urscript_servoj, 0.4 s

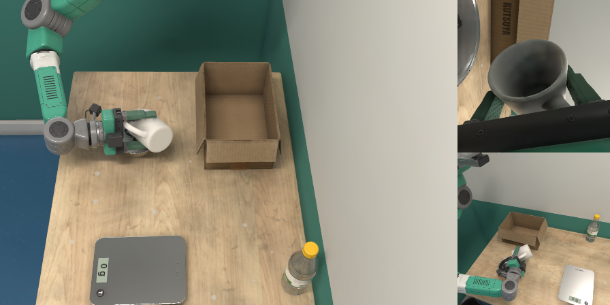R joints 91 57 -108 98 138 -84 -29, 319 -16 129, -19 97 -13, -34 6 94, 77. Torso joints 171. Camera 1082 84 1163, -55 8 -83, 5 100 6
servoj([1.5862, 0.9947, -1.8797, 1.7066, 2.4037, -1.4747, -0.5015])
rq_move(77)
set_torso([0.171])

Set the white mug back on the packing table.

servoj([1.5309, 1.1284, -1.9456, 1.7194, 2.4899, -1.3794, -0.0952])
rq_move(100)
set_torso([0.172])
